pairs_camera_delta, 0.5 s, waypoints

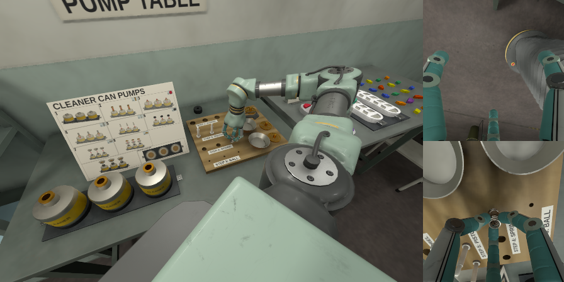R 101 -22 737, 0 67 74, -41 68 -61, 15, tips 0 -14 147, 15 9 146, -13 8 147. L -459 399 150, 0 67 74, 35 -69 63, 142, tips 0 82 147, 71 -41 147, -71 -41 147. Base. Head -50 48. Camera 567, 0 -67 -74

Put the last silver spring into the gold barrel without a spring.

R: position x=-2 y=-8 z=-12 rotation rx=+0.3 ry=+0.0 rz=+0.0 grip=-15 thumb thumb_x=+0 thumb_y=+7 thumb_z=-3 index index_x=-7 index_y=-4 index_z=-4 middle middle_x=+9 middle_y=-5 middle_z=-5 | L: position x=+0 y=+0 z=+0 rotation rx=+0.0 ry=+0.5 rz=+0.6 | base forward=+0 left=+0 turn_left=+0.0
